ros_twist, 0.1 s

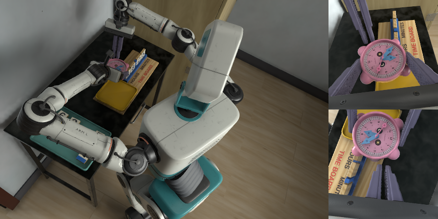R 572 -41 113, -20 24 -95, 78 63 -1, 8. L 500 9 115, 39 -62 -68, -84 -54 0, 103. Base. Camera -150 453 1072, 31 -45 -84, -61 -77 19

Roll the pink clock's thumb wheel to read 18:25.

right_twist: {linear: {x: -0.034, y: -0.005, z: -0.002}, angular: {x: 0.00, y: 0.00, z: 0.00}}
right_gripper: {position: 0.009}
left_twist: {linear: {x: 0.000, y: 0.000, z: 0.000}, angular: {x: 0.00, y: 0.00, z: 0.00}}
left_gripper: {position: 0.093}
cmd_vel: {linear: {x: 0.000, y: 0.000}, angular: {z: 0.00}}
